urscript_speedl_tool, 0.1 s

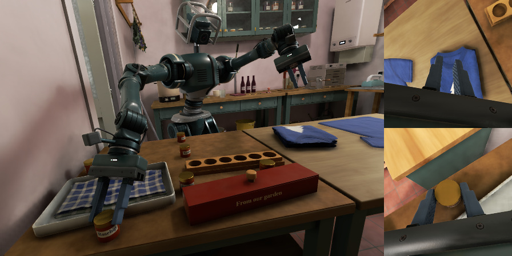R -189 244 289, -14 74 -66, -98 0 21, 40. L 391 39 656, 13 88 -45, -79 36 49, 18. Base. Camera 1105, -2 26 97, 100 8 0

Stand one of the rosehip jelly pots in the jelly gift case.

speedl(in_tool([0.000, 0.000, 0.000, 0.00, 0.00, 0.00]), a=5) # right
rq_move(188) # right
speedl(in_tool([0.000, 0.000, 0.000, 0.00, 0.00, 0.00]), a=5) # left
rq_move(213) # left
set_base([0.000, 0.000, 0.00])
